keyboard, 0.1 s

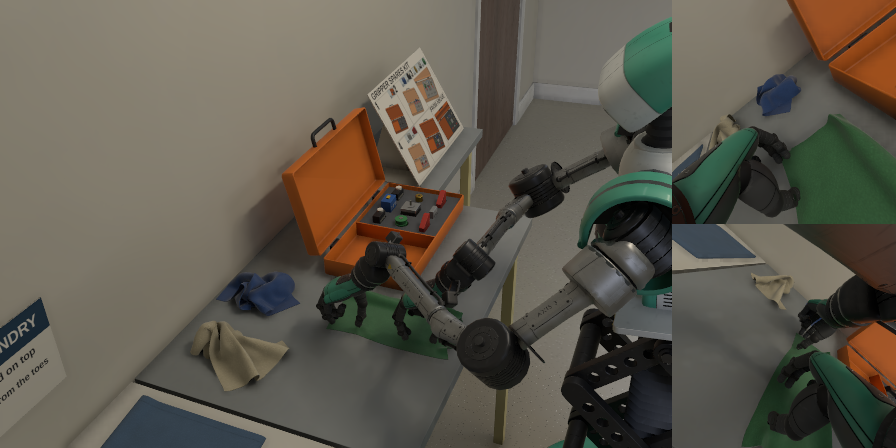R 108 1001 1218, 0 100 0, -92 1 39, 41, tips 15 19 125, 24 75 125, 6 75 126, -10 40 66, -21 39 59. L -43 1011 1295, 1 100 1, 92 0 -40, 41, tips 15 -19 124, 23 -75 126, 6 -76 125, -10 -40 66, -21 -39 60. Base. Camera 1838, -3 51 86, 100 6 0

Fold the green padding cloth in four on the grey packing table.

R> f2 s1 L> a1 f1
